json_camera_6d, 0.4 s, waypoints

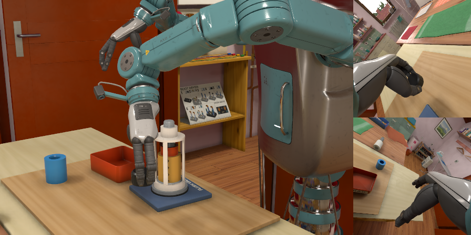R -147 -149 1314, 1 97 25, -98 6 -21, 96, tips 15 -12 123, 21 106 124, 4 106 125. L -68 109 887, 1 97 25, -21 -24 95, 34, tips 15 -22 124, 21 -71 125, 4 -70 125. Base. Camera 447, -1 -97 -25
{"right": {"position": [-0.147, -0.149, 1.314], "rotation": [0.221, 0.244, -0.944, -0.975, 0.062, -0.212], "gripper": 0.096, "thumb": [0.015, -0.012, 0.123], "index": [0.021, 0.106, 0.124], "middle": [0.004, 0.106, 0.125]}, "left": {"position": [-0.068, 0.109, 0.887], "rotation": [-0.977, 0.061, -0.205, -0.213, -0.244, 0.946], "gripper": 0.034, "thumb": [0.015, -0.022, 0.124], "index": [0.021, -0.071, 0.125], "middle": [0.004, -0.070, 0.125]}, "base": [0.000, 0.000, 0.000]}

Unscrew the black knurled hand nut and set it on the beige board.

{"right": {"position": [-0.147, -0.149, 1.314], "rotation": [0.221, 0.244, -0.944, -0.975, 0.062, -0.212], "gripper": 0.096, "thumb": [0.015, -0.012, 0.123], "index": [0.021, 0.106, 0.124], "middle": [0.004, 0.106, 0.125]}, "left": {"position": [-0.079, 0.188, 0.875], "rotation": [-0.987, 0.045, -0.151, -0.158, -0.248, 0.956], "gripper": 0.019, "thumb": [0.017, -0.047, 0.117], "index": [0.020, -0.053, 0.120], "middle": [0.004, -0.062, 0.123]}, "base": [0.000, 0.000, 0.000]}
